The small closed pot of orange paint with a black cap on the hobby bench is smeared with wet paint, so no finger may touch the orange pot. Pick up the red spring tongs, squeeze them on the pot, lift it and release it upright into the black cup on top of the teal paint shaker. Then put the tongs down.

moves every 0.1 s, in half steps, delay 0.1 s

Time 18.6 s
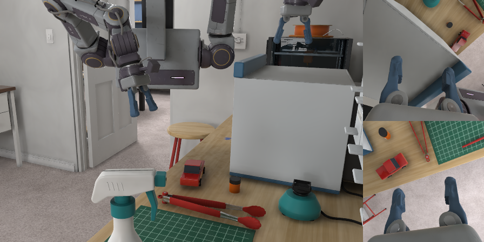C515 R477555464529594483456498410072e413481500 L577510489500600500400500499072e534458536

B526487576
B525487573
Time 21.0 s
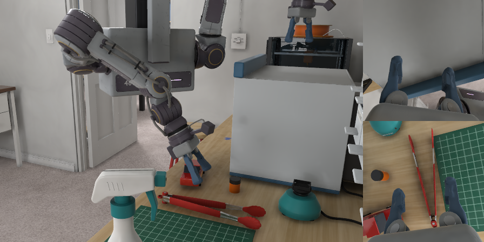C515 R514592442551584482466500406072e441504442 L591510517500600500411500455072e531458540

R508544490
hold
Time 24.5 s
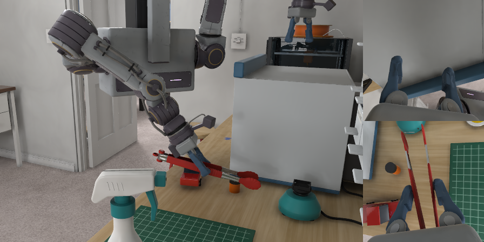C515 R516588448559581495492500400034e438504441 L591510517500600500411500455072e531458540

R496506530500456496500
R494510524502456498490
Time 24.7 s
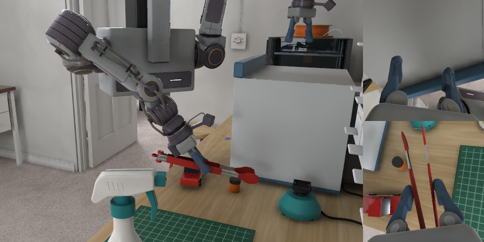C515 R515588452560580503505499400031e437505441 L591510517500600500411500455072e531458540

R496512522502458498510
R496512518502460498500
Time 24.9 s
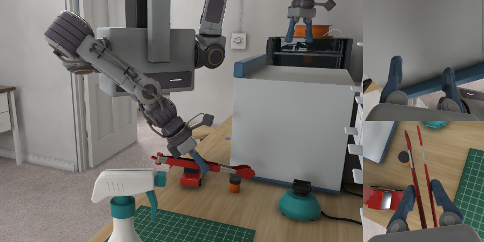C515 R515589454560579511518499402025e436505441 L591510517500600500411500455072e531458540

R498512514502462496500
R498512512502470498500
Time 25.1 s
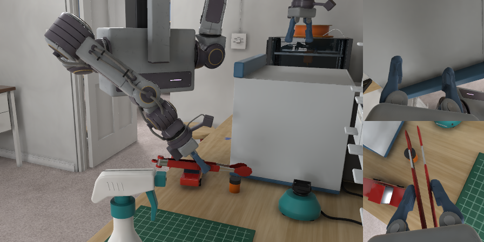C515 R515590456558579518531500405029e437506441 L591510517500600500411500455072e531458540

R498512508500478498500
R498508506
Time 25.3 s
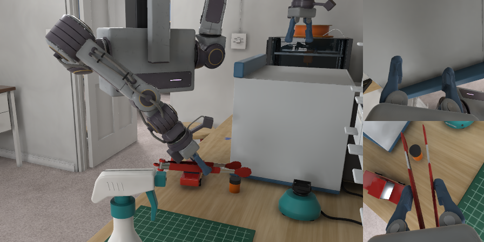C515 R514591457557578525540500408036e437507440 L591510517500600500411500455072e531458540

hold
R500502500
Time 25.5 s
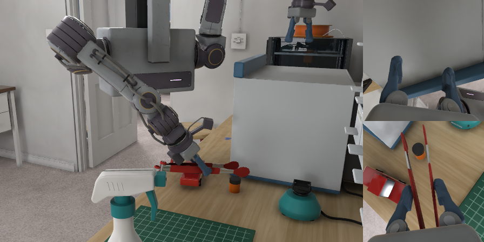C515 R514592457556578527545499411036e438508440 L591510517500600500411500455072e531458540

hold
hold
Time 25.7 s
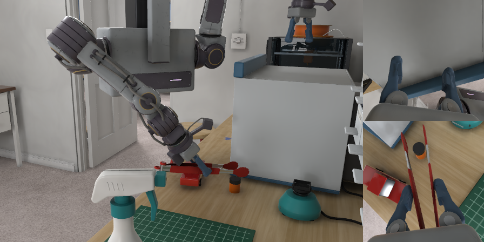C515 R514592457556578527545499411036e438508440 L591510517500600500411500455072e531458540

hold
R500512498502500500500
R500524496
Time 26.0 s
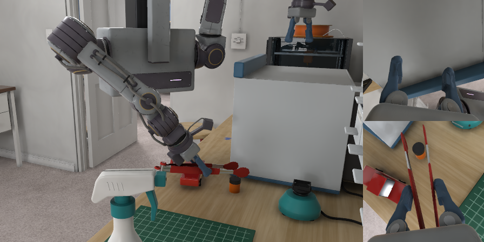C515 R514592457556578527545499411036e438508440 L591510517500600500411500455072e531458540

R498534496
R498534498
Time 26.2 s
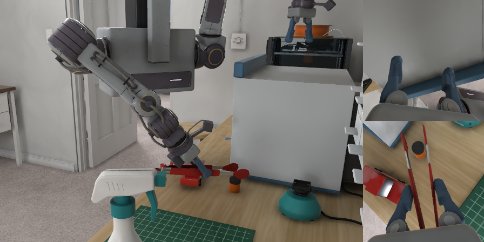C515 R514594457556578528545500411036e438510440 L591510517500600500411500455072e531458540

R500526500
R500514500
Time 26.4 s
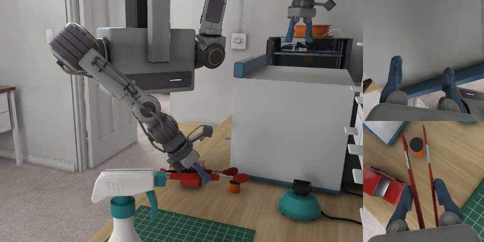C515 R514597457556578528545500411036e439512440 L591510517500600500411500455072e531458540

R500506498
hold
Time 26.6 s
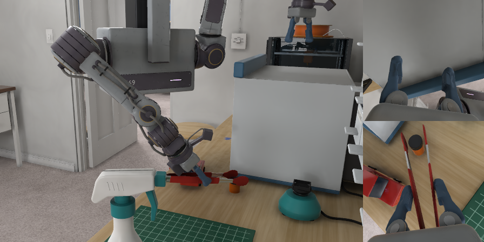C515 R514599457556578528545500411036e439513440 L591510517500600500411500455072e531458540

hold
R500500500500500500490
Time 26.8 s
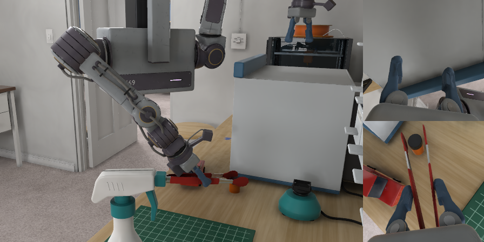C515 R514599457556578528545500411036e439513440 L591510517500600500411500455072e531458540

R500500500500500500490
R500500500500500500490
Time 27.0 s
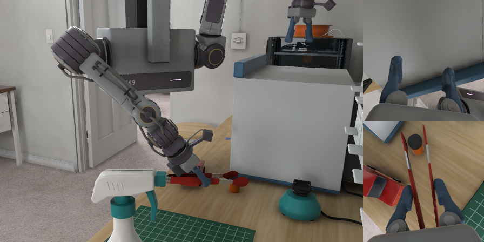C515 R514599457556578528545500411035e439513440 L591510517500600500411500455072e531458540

R500498500500500500490
R500498500500500500490
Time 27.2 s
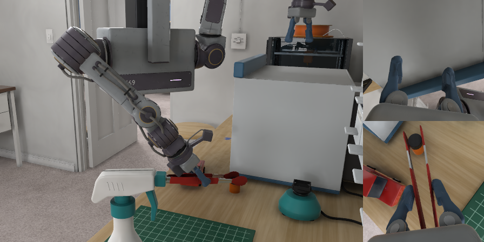C515 R514599457556578528545500411030e440513440 L591510517500600500411500455072e531458540

R500498500500500500490
R500500500500500500490
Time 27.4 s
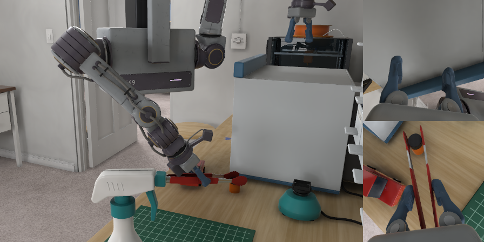C515 R514599457556578528545500411029e440513440 L591510517500600500411500455072e531458540

hold
hold
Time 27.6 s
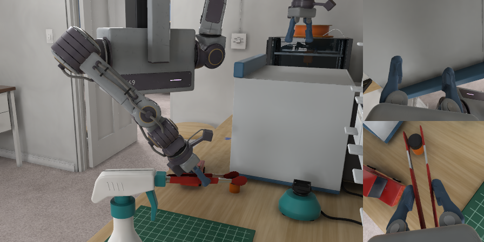C515 R514599457556578528545500411029e440513440 L591510517500600500411500455072e531458540

hold
R502476498500502500500
R510450496500508500500
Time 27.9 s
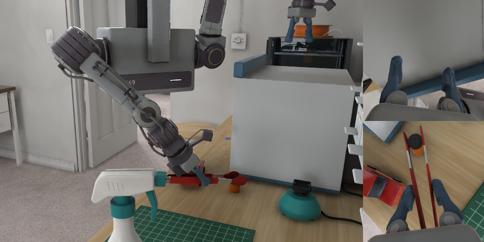C515 R514599457556578528545500411029e440513440 L591510517500600500411500455072e531458540

R534428486502520500500
R558418478502530498500
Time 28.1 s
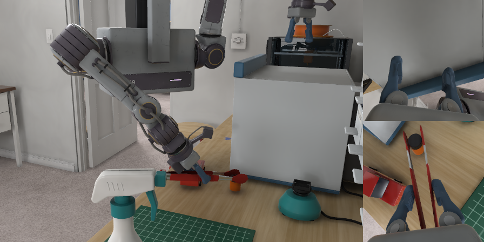C515 R515596457556578527543500410029e439511440 L591510517500600500411500455072e531458540

R578416470500534498500
R588416466500536498500
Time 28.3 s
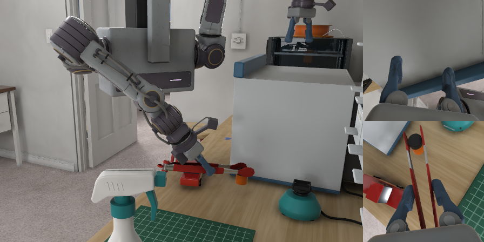C515 R519589455558578523536501407029e440507441 L590510517500600500411500455072e531458540

R596422465500536500500
R602430465500536500500
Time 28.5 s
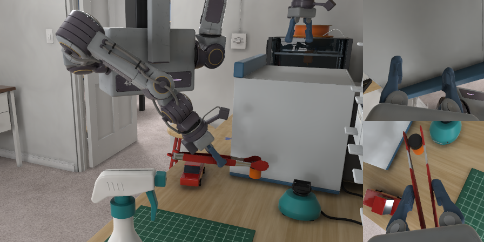C515 R526582452560578516525501403029e443504443 L591510517500600500411500455072e531458540

R598454467500538498500
R586478468500538498500
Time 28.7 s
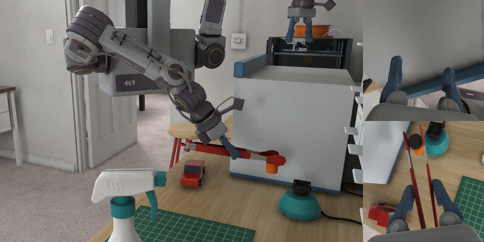C515 R535576449561579510515501401029e449502446 L591510517500600500411500455072e531458540

R562506476500530498500
R540522486498518498500
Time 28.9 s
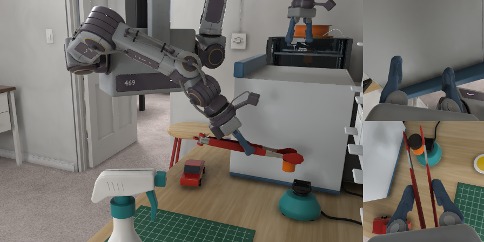C515 R543573446562578503503501400029e455502448 L591510517500600500411500455072e531458540

R520524492498510498500
hold
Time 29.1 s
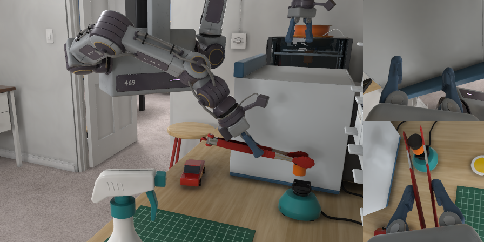C515 R547574444562578499496501400029e459505450 L591510517500600500411500455072e531458540

hold
hold
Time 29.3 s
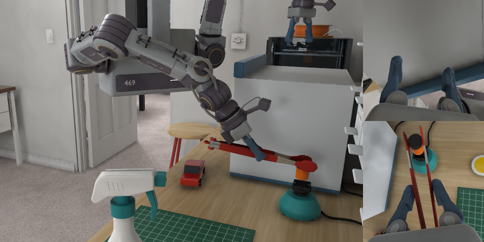C515 R548576444562578497494501400029e460506451 L591510517500600500411500455072e531458540

hold
R500508500
R502518498
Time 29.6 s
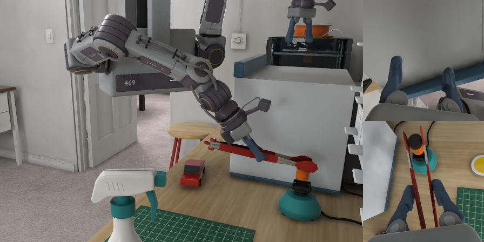C515 R548576444563578497494501400029e460506450 L591510517500600500411500455072e531458540

R502522498
R502522500
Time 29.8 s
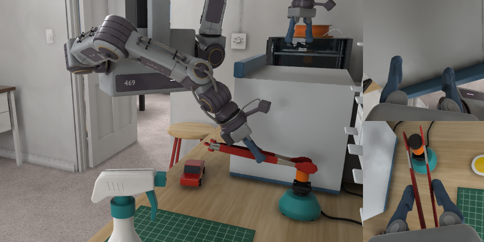C515 R549577444563578497494501400029e460507450 L591510517500600500411500455072e531458540

R500518500
R500516500
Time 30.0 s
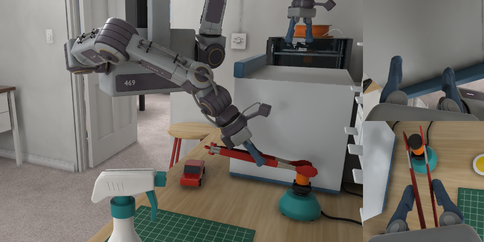C515 R549580444563578497494501400029e461508450 L591510517500600500411500455072e531458540

R500510500
hold
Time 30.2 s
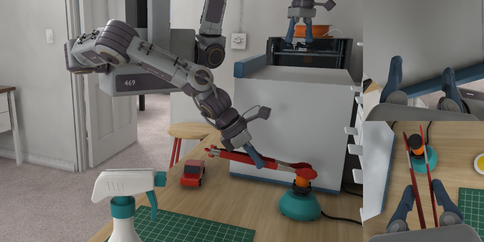C515 R549581444563578497494501400029e461509450 L591510517500600500411500455072e531458540

hold
hold
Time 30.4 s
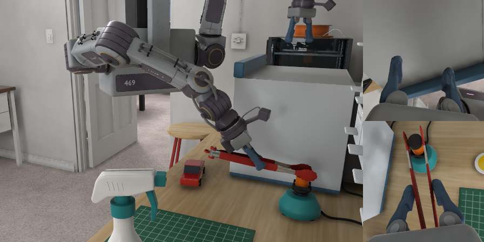C515 R549582444563578497494501400029e461510450 L591510517500600500411500455072e531458540

R500500500500500502510
R500500500500500502507
hold
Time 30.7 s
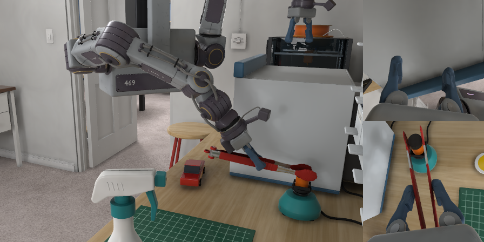C515 R549582444562578497494501400031e461510450 L591510517500600500411500455072e531458540

hold
R500486500500500500495
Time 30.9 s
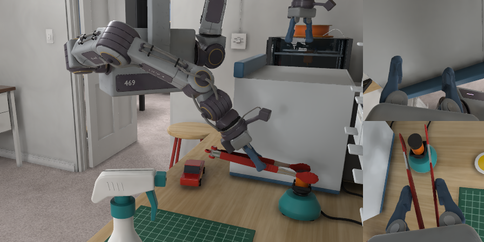C515 R549582444562578497494501400039e462510451 L591510517500600500411500455072e531458540

R500464500
R490438498500504500500
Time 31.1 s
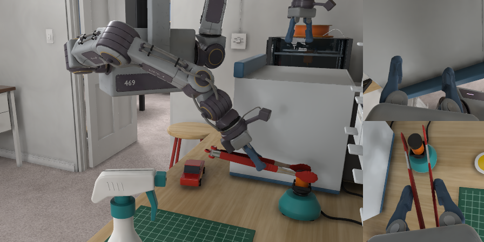C515 R549581444562579497494501400034e462509451 L591510517500600500411500455072e531458540

R474420494500512502500
R446438490500520504490
